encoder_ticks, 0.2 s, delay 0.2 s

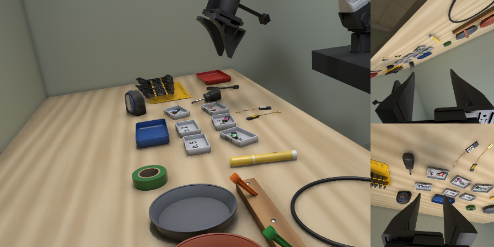R joints 13 23 90 39 87 -6, 497 -198 929, 45 15 -88, -33 94 -1, 48. L joints 22 -60 166 10 93 -15, 294 228 938, 85 -28 -44, 42 87 26, 75. Camera 677 810 1089, -4 -95 -32, -99 9 -13
2194,2306,3071,2491,3043,1980,48,2300,1369,3932,2166,3110,1874,75

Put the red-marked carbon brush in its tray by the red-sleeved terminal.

2193,2289,3079,2517,3043,1980,75,2300,1369,3932,2166,3110,1874,75
